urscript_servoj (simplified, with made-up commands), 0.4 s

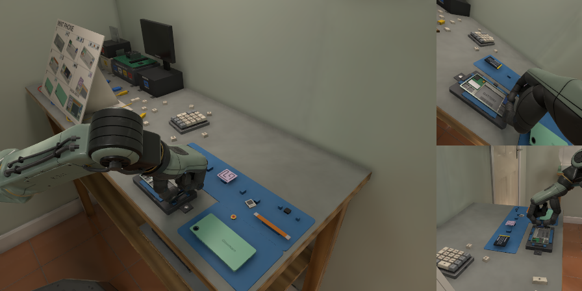R joints 67 2 114 35 -98 -47, 362 -320 23, 3 9 -100, 99 -11 2, 0, tips 23 45 129, 25 67 131, 8 54 76, -14 51 67. Torso joints 623. Camera 40 -660 461, 67 48 -56, 58 -82 -2
servoj([1.1607, 0.0418, 1.9891, 0.6153, -1.7019, -0.8270])
rq_move(255)
set_thumb([0.023, 0.045, 0.129])
set_index([0.025, 0.067, 0.131])
set_middle([0.008, 0.054, 0.076])
set_ring([-0.014, 0.051, 0.067])
set_torso([0.623])

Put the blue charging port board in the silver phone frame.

servoj([1.1623, 0.0404, 1.9767, 0.6164, -1.6941, -0.8332])
rq_move(254)
set_thumb([0.023, 0.051, 0.126])
set_index([0.025, 0.063, 0.128])
